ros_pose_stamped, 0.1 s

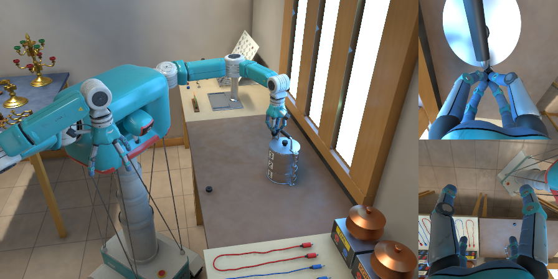R 314 -301 1161, 0 0 -100, 0 100 0, 126, tips 0 -73 123, 72 0 123, 0 72 123, -72 0 123. L 532 394 977, 1 0 -100, 12 -99 1, 6, tips 0 10 123, 10 0 123, 0 -9 123, -9 0 122. Base. Camera 1040 -822 1761, -49 69 -54, 83 56 -3
right_pose: {position: {x: 0.3136, y: -0.3014, z: 1.1612}, orientation: {x: 0.000, y: -1.000, z: -0.002, w: 0.000}}
right_gripper: {position: 0.1261}
right_thumb: {thumb_x: 0.0000, thumb_y: -0.0726, thumb_z: 0.1232}
right_index: {index_x: 0.0724, index_y: 0.0000, index_z: 0.1233}
right_middle: {middle_x: 0.0000, middle_y: 0.0724, middle_z: 0.1233}
right_ring: {ring_x: -0.0724, ring_y: 0.0000, ring_z: 0.1233}
left_pose: {position: {x: 0.5317, y: 0.3941, z: 0.9768}, orientation: {x: 0.998, y: 0.060, z: 0.007, w: 0.003}}
left_gripper: {position: 0.0059}
left_thumb: {thumb_x: 0.0000, thumb_y: 0.0102, thumb_z: 0.1227}
left_index: {index_x: 0.0099, index_y: 0.0000, index_z: 0.1227}
left_middle: {middle_x: 0.0000, middle_y: -0.0091, middle_z: 0.1225}
left_ring: {ring_x: -0.0094, ring_y: 0.0000, ring_z: 0.1225}
base: {forward: 0.0000, left: 0.0000, turn_left: 0.000}

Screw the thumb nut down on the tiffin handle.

right_pose: {position: {x: 0.3139, y: -0.3007, z: 1.1614}, orientation: {x: 0.000, y: -1.000, z: -0.002, w: 0.001}}
left_pose: {position: {x: 0.5298, y: 0.3962, z: 0.9705}, orientation: {x: 0.980, y: -0.200, z: 0.003, w: 0.001}}
left_gripper: {position: 0.0096}
left_thumb: {thumb_x: 0.0000, thumb_y: 0.0109, thumb_z: 0.1234}
left_index: {index_x: 0.0114, index_y: 0.0000, index_z: 0.1234}
left_middle: {middle_x: 0.0000, middle_y: -0.0116, middle_z: 0.1240}
left_ring: {ring_x: -0.0114, ring_y: 0.0000, ring_z: 0.1235}
